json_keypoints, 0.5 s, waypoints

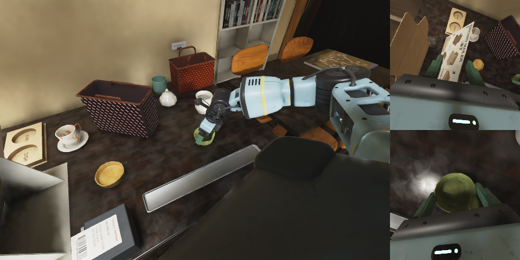R 537 -402 35, 28 9 -96, 35 -94 1, 92. L 551 243 423, 63 -4 -77, -8 -100 -1, 55. Base. Head -40 47. Camera 186 -52 580, 52 -45 -73, -65 -76 0
{"right": {"points": [502.9, -412.7, 149.3, 516.8, -349.3, 33.9, 556.3, -454.0, 35.4]}, "left": {"points": [474.7, 247.6, 515.4, 547.8, 205.5, 422.1, 553.6, 280.6, 423.2]}, "base": [0.0, 0.0, 0.000], "head": [-0.706, 0.812]}

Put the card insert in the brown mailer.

{"right": {"points": [502.6, -407.5, 216.2, 518.0, -348.5, 100.9, 554.0, -444.2, 102.1]}, "left": {"points": [474.5, 247.4, 515.3, 547.7, 205.3, 422.0, 553.4, 280.4, 423.1]}}
